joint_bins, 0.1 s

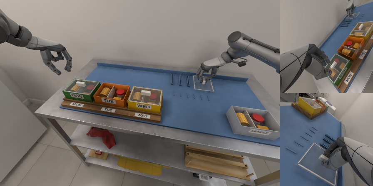R joints 73 62 -64 62 123 -74 -65, 733 -388 52, 1 0 -100, 26 97 0, 9, tips 17 39 134, 25 63 135, 7 64 135, -11 45 62. L joints 85 94 -70 122 100 -55 16, 586 325 214, 0 0 -100, -82 57 0, 21, tips 15 -32 135, 25 -69 136, 7 -69 136, -11 -44 71. Torso joints 629. Base. Head 0 42. Camera 140 0 484, 74 0 -67, 0 -100 0

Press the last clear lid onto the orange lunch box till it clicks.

131 131 129 135 127 128 137 0 128 128 128 128 128 128 128 128 128 128 128 128 128 128 128 128 128 128 128 51 128 128 128 128 128 128 128 128 128 128 128 128 128 128 128 128 128 128
